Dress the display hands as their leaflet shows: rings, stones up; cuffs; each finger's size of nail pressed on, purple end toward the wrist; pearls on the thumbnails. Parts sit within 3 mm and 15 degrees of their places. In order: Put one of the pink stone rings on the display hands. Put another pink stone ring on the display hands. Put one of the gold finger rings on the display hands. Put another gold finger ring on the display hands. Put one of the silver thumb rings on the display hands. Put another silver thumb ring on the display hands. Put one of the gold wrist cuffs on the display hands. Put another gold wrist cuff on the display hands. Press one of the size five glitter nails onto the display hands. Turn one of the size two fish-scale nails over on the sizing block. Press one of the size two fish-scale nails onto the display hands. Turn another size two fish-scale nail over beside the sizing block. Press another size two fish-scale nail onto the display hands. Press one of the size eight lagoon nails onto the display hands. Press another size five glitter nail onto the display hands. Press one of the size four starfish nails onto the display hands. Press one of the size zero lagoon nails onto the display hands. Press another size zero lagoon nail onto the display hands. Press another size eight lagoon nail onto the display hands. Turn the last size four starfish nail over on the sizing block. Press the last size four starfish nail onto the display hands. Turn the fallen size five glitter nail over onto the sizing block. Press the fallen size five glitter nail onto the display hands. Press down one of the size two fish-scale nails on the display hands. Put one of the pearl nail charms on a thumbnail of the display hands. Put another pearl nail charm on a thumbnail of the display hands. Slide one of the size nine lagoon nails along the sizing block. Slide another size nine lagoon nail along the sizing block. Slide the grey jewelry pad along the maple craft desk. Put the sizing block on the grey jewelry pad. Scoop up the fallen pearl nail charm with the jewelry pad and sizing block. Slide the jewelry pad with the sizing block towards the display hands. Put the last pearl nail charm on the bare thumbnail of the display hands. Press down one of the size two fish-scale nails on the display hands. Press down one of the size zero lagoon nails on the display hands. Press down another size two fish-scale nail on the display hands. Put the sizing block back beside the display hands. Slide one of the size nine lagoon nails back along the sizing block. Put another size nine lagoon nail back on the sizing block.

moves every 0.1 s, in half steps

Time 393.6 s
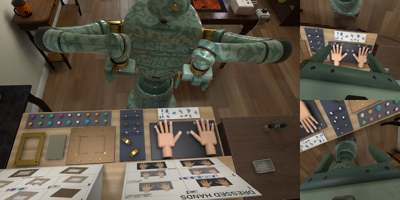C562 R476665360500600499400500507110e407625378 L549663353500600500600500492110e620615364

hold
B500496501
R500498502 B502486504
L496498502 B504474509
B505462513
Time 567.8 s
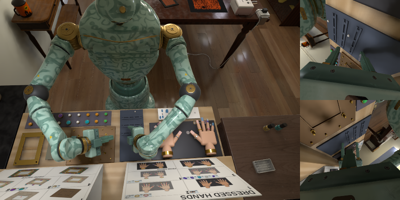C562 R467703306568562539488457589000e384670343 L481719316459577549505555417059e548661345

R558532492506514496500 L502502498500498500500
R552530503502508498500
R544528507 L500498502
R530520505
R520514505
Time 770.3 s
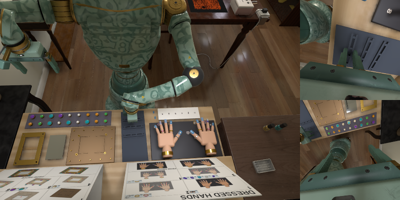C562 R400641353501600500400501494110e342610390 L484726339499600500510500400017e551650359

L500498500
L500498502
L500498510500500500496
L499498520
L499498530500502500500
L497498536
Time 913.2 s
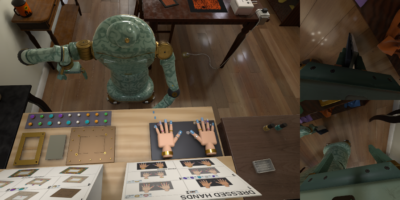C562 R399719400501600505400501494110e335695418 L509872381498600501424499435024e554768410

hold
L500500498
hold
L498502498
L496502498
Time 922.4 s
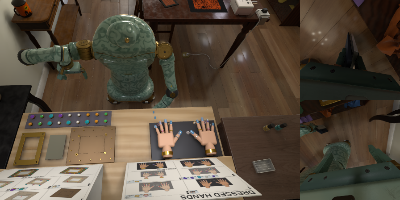C562 R399719400501600505400501494110e335695418 L507872380499600502424500435025e551768409

L500508500
L500510500
L500510500498500502507
L502510502
L502510500
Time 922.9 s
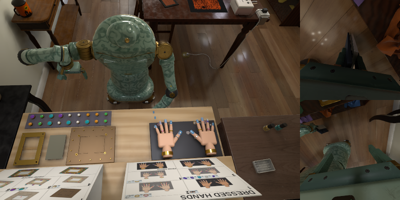C562 R399719400501600505400501494110e335695418 L507874380499600502424500435025e550768409

hold
L500506500
hold
L500506500
L502508500
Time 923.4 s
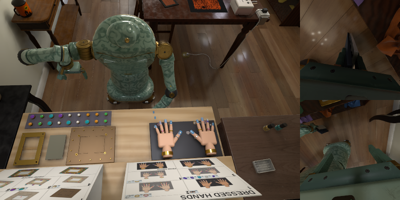C562 R399719400501600505400501494110e335695418 L507874379499600501424500435025e550769409

hold
hold
hold
hold
hold
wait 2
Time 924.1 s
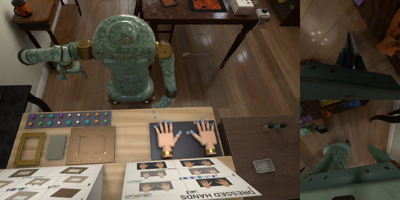C562 R399719400501600505400501494110e335695418 L507874380499600501424500435025e550769409

hold
hold
hold
hold
hold
hold
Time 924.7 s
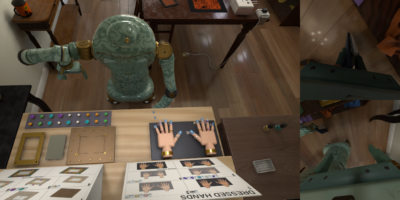C562 R399719400501600505400501494110e335695418 L507874380499600501424500435025e550769409

hold
hold
hold
hold
hold
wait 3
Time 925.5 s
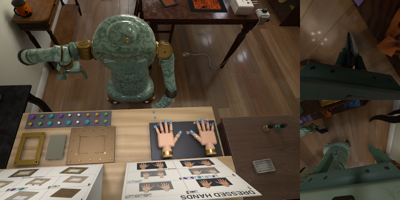C562 R399719400501600505400501494110e335695418 L507874380499600501424500435025e550769409

hold
hold
hold
hold
hold
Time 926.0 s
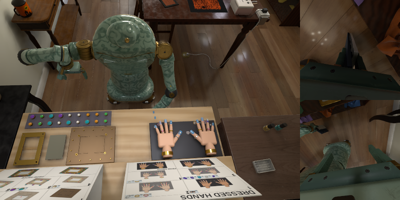C562 R399719400501600505400501494110e335695418 L507874380499600501424500435025e550769409

hold
hold
hold
hold
hold
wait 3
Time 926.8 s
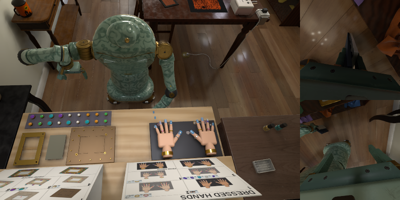C562 R399719400501600505400501494110e335695418 L507874380499600501424500435025e550769409

hold
hold
hold
hold
hold
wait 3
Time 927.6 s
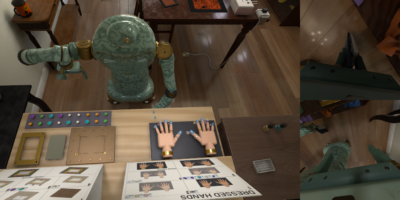C562 R399719400501600505400501494110e335695418 L507874380499600501424500435025e550769409

hold
hold
hold
hold
hold
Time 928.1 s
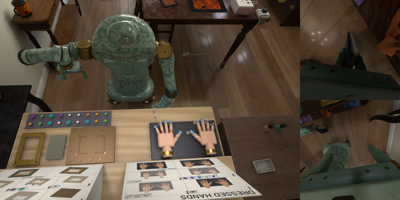C562 R399719400501600505400501494110e335695418 L507874380499600501424500435025e550769409

hold
hold
hold
hold
hold
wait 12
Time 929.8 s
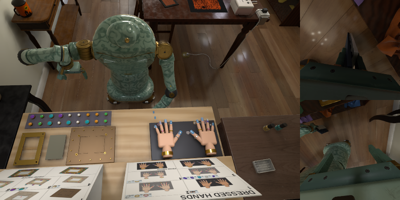C562 R399719400501600505400501494110e335695418 L507874380499600501424500435025e550769409

hold
hold
hold
hold
hold
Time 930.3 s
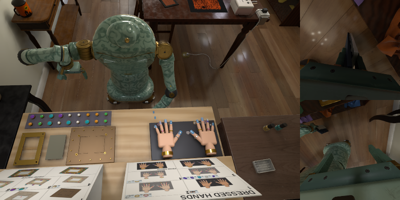C562 R399719400501600505400501494110e335695418 L507874380499600501424500435025e550769409

hold
hold
L502504502
hold
L504504502
L504504502
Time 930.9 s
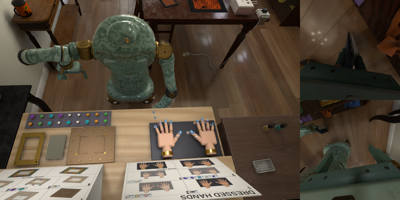C562 R399719400501600505400501494110e335695418 L507874380499600501424500435025e550769409

L506504504
L506504504
L506502504498500502507
hold
L502502502500500500507
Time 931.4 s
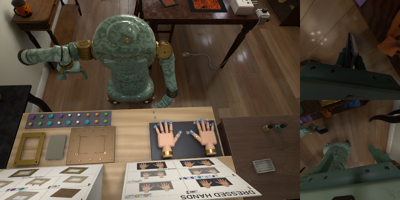C562 R399719400501600505400501494110e335695418 L508874381498600501424499435024e552769410

L502502502
L504502502
hold
hold
hold
L502502502498500500507
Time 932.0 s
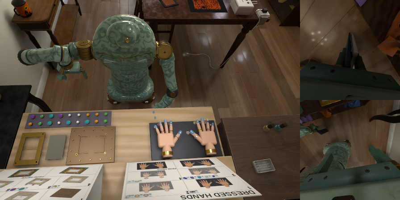C562 R399719400501600505400501494110e335695418 L509874381498600501424499435024e552769410

hold
L502502500500500500500
hold
hold
hold
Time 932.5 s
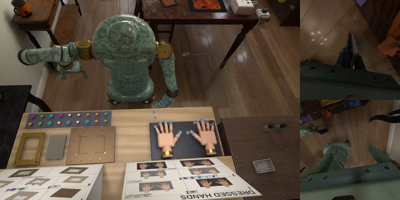C562 R399719400501600505400501494110e335695418 L509875381498600501424499435024e552769410

hold
hold
hold
hold
hold
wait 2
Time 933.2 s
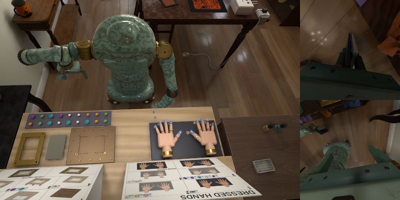C562 R399719400501600505400501494110e335695418 L509875381498600501424499435024e552769410

hold
hold
hold
hold
hold
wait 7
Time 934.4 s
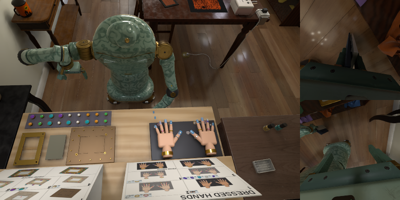C562 R399719400501600505400501494110e335695418 L509875381498600501424499435024e552769410

hold
hold
hold
hold
hold
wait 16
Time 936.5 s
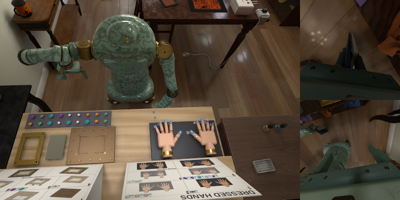C562 R399719400501600505400501494110e335695418 L509875381498600501424499435024e552769410

L502502500500500500490
hold
hold
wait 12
L500500502
hold
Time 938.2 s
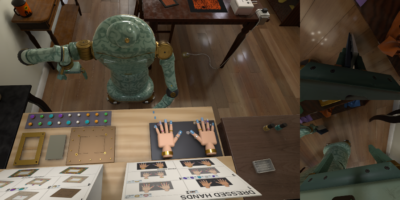C562 R399719400501600505400501494110e335695418 L509875381498600501424499435023e552769410

hold
hold
L502498500
Le502496494
L500496500
hold
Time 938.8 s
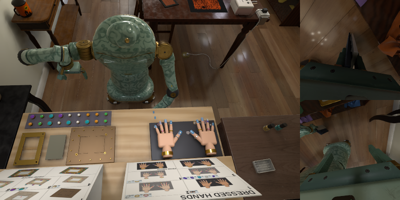C562 R399719400501600505400501494110e335695418 L509874381498600501424499435023e552768409

hold
L500496500
L500494500
hold
L500494500
hold
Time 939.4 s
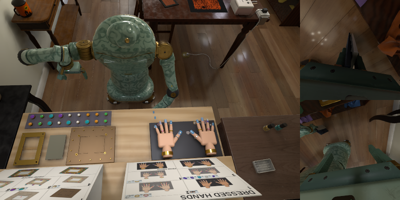C562 R399719400501600505400501494110e335695418 L509874381498600501424499435023e553768409

L500494500
L500494500
L500494500
L500494502
hold
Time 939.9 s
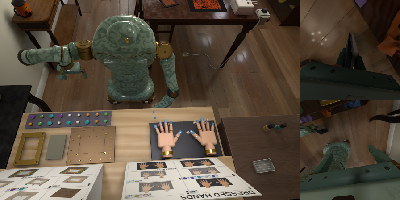C562 R399719400501600505400501494110e335695418 L509873381498600501424499435023e553768409

hold
hold
L498496500
hold
hold
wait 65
